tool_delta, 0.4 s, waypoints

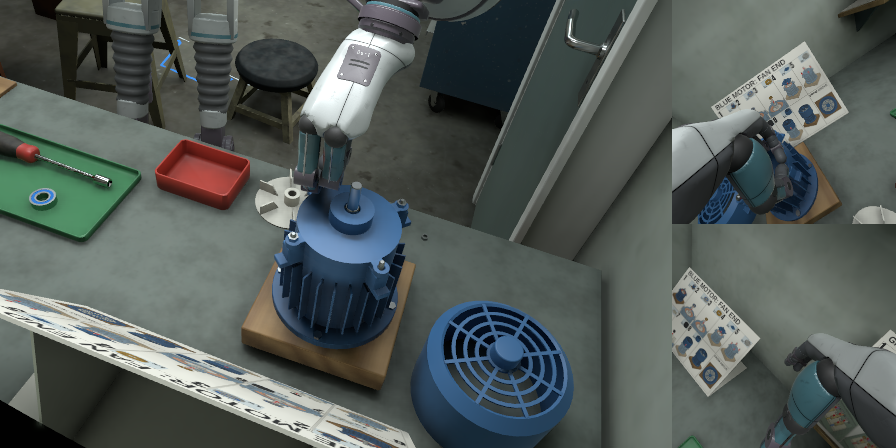R -383 256 434, 0 100 0, -4 0 -100, 119, tips 21 -14 152, 30 130 154, 6 130 155. L 39 439 471, -3 100 -4, 34 4 94, 0, tips 24 -46 133, 28 -71 136, 9 -54 84. Base. Camera 621, 9 73 67, 99 -12 0

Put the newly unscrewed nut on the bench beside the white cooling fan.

R500500501 L502501499503497463500t501494497i501508496m500500496
